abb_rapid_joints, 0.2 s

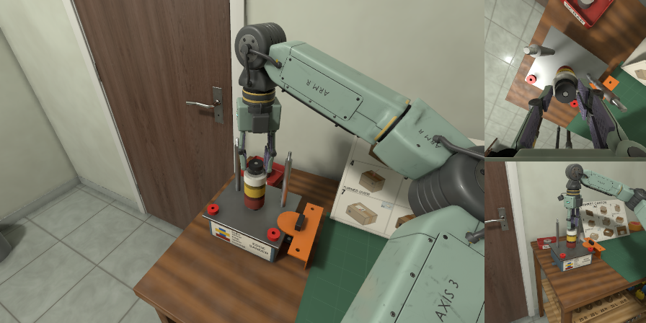R joints 31 110 -68 96 -67 108 47, 660 167 229, 0 0 -100, 44 -90 0, 44. Torso joints 617. Base. Head 22 35. Camera 238 33 543, 76 30 -58, 37 -93 0
MoveAbsJ [31.4,109.6,-68.0,96.4,-66.8,108.3,46.6], vmax, fine, tool0;
g_MoveTo 43.7;
Set_torso [617.2];
Set_base [0.0,0.0,0.0];
Set_head [21.7,35.4];

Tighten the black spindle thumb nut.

MoveAbsJ [31.5,109.8,-68.2,96.6,-66.6,108.1,19.6], vmax, fine, tool0;
Set_head [21.6,35.4];
